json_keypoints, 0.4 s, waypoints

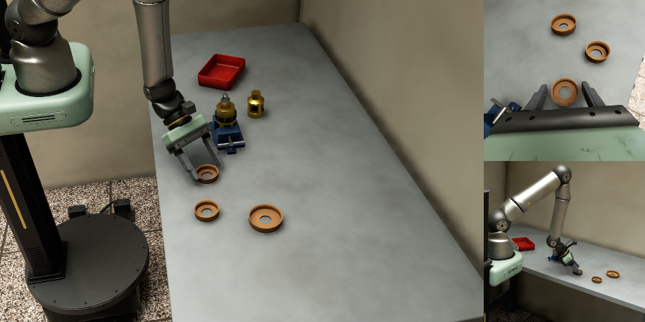R 403 -278 28, 39 -58 -72, -83 -56 0, 68. Camera 306 -1209 833, 15 75 -64, 98 -20 0
{"arm": {"points": [356.9, -208.7, 114.3, 439.9, -253.4, 28.0, 366.7, -302.3, 27.9]}}

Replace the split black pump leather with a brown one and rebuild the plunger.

{"arm": {"points": [366.1, -182.9, 188.5, 452.5, -220.4, 102.1, 383.8, -275.3, 102.0]}}
